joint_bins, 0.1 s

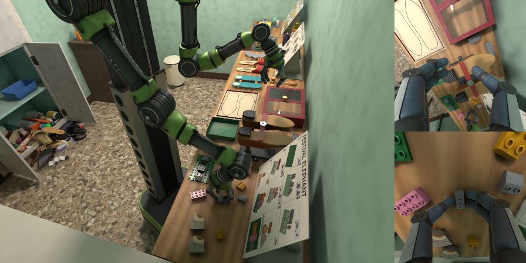R joints -19 22 43 -6 -104 -8, 463 -101 20, 0 0 -100, 88 47 0, 22, tips 0 -20 145, 12 19 147, -12 19 146. L joints 34 -12 132 18 -85 142, 379 402 297, -1 15 -99, 100 -9 -3, 43, tips 0 30 145, 12 -30 146, -12 -30 146. Torso joints 816. Base. Camera 803 -517 869, -54 52 -66, 74 67 -8

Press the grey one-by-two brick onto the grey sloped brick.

128 128 128 128 128 128 26 128 129 128 128 127 128 128 128 128 132 136 111 134 122 102 95 128 128 128 128 128 128 128 128 128 128 128 128 128
